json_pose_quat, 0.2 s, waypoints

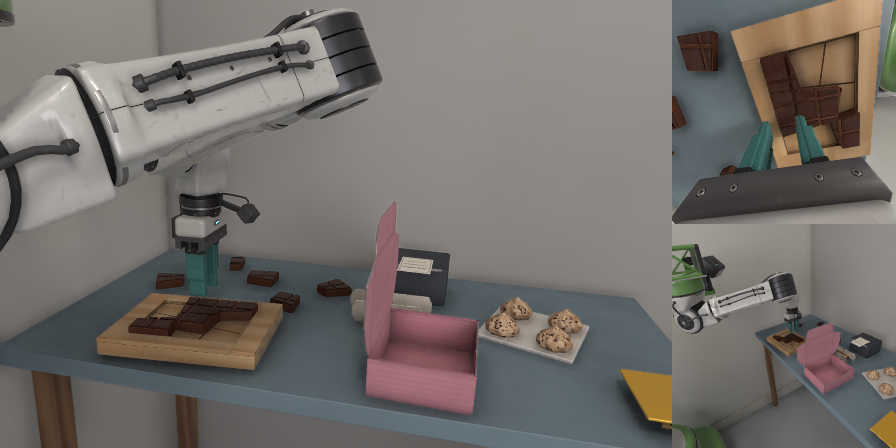R 839 40 72, 0 0 -100, -100 -1 0, 34. Camera 65 -319 402, 95 17 -26, 18 -98 3
{"arm": {"position": [0.839, 0.040, 0.072], "rotation": [0.000, -0.710, 0.704, 0.002], "gripper": 0.034}}

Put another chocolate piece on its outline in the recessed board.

{"arm": {"position": [0.860, 0.058, 0.079], "rotation": [0.010, -0.775, 0.632, -0.005], "gripper": 0.067}}
